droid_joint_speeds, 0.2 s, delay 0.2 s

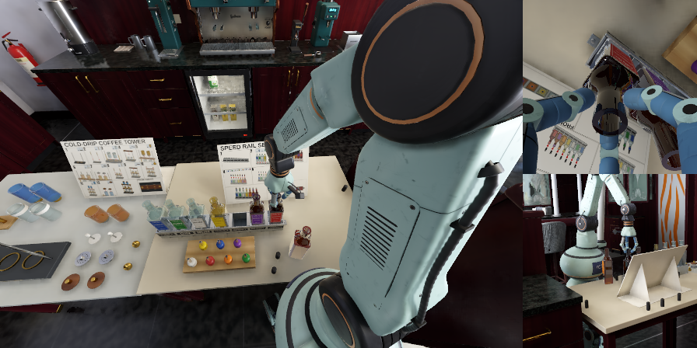R joints 2 8 132 -2 35 -77, 335 -16 990, -1 -2 -100, 24 97 -2, 30, tips 0 -24 146, 20 11 145, -19 10 145. Torso joints 304. Base. Camera 40 179 1552, 58 -26 -77, -41 -91 0

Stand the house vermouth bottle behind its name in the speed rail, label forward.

[0.00, -0.22, -0.11, 0.01, 0.33, -0.01, 0.80, 0.000, 0.000, 0.000, 0.000, 0.000, 0.000, 0.000, 0.000, 0.000, 0.000, 0.000, 0.000, 0.00]
